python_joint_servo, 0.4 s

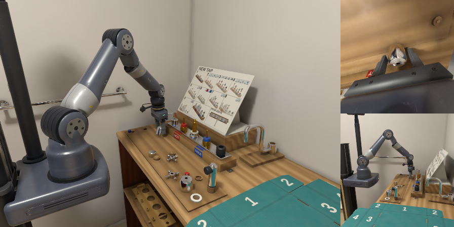R joints -27 51 79 -3 45 29, 524 231 34, 8 0 -100, -1 100 0, 59. Torso joints 550. Base. Camera 51 -730 510, 46 82 -34, 87 -49 -1
arm.servo_j([-0.477, 0.889, 1.387, -0.051, 0.790, 0.504])
arm.gripper.move(0.059)
torso.move(0.550)
base.move(0.000, 0.000, 0.000)

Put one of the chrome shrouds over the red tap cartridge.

arm.servo_j([-0.481, 0.888, 1.390, -0.063, 0.785, 0.517])
arm.gripper.move(0.042)
